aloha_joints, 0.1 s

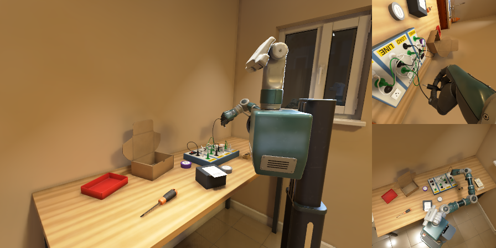R joints 102 124 -82 83 126 -78 -114, 261 -655 230, 57 -33 -75, 51 86 1, 1, tips 16 35 106, 19 56 107, 7 45 63, -10 44 56, -22 42 50. Torso joints 672. Base. Camera 170 723 453, 26 -95 -16, -96 -27 2
[1.777, 2.156, -1.433, 1.453, 2.205, -1.357, -1.984, 0.01, 0.016, 0.035, 0.106, 0.019, 0.056, 0.107, 0.007, 0.045, 0.063, -0.010, 0.044, 0.056, -0.022, 0.042, 0.050, 0.672, 0.000, 0.000, 0.000]

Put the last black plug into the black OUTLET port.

[1.926, 2.184, -1.617, 1.404, 2.230, -1.229, -2.224, 0.00, 0.018, 0.052, 0.096, 0.022, 0.040, 0.095, 0.007, 0.045, 0.063, -0.010, 0.044, 0.055, -0.022, 0.041, 0.050, 0.672, 0.000, 0.000, 0.000]
